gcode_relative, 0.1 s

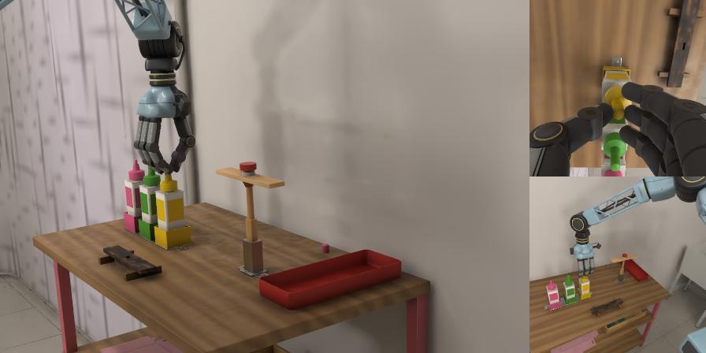R 703 425 195, -3 -3 -100, -99 -14 3, 12, tips 0 -17 176, 30 13 177, 0 17 179, -30 14 178. Camera 165 -1229 516, 42 88 -21, 90 -44 -5

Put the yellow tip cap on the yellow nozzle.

G91 G1 X0.0 Y0.0 Z0.0 A0.0 B0.0 C0.0 S12.8
M100 (ring) 0.0 1.2 -0.1
